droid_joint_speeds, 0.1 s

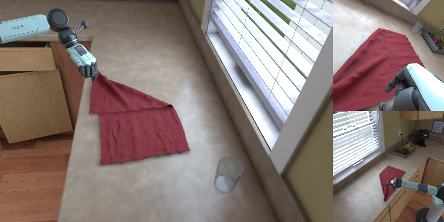R joints 42 -58 103 63 22 79 68, -33 623 1001, 0 0 -100, 98 21 0, 11, tips 15 28 124, 15 64 125, 6 43 74, -10 40 66, -22 39 60. Camera 808 187 1614, -51 56 -65, 70 72 7

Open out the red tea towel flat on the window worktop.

[0.06, -0.04, -0.02, 0.10, -0.06, 0.26, 0.46, 0.89, 0.000, 0.000, 0.000, 0.000, 0.000, 0.000, 0.000, 0.000, 0.000, 0.000, 0.000, 0.000, 0.000, 0.000, 0.000]
